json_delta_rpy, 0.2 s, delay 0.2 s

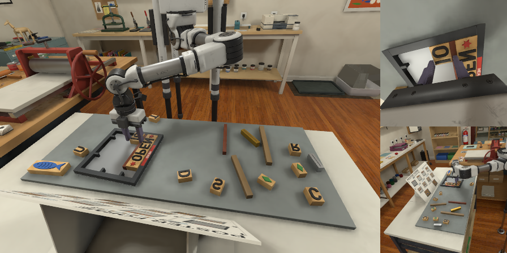R 688 -111 43, 0 0 -100, 9 100 0, 45. Base. Camera 1160 203 469, -79 -16 -59, -17 98 -4

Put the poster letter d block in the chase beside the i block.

{"arm": {"position": {"x": 0.0, "y": 0.1, "z": 10.9}}}
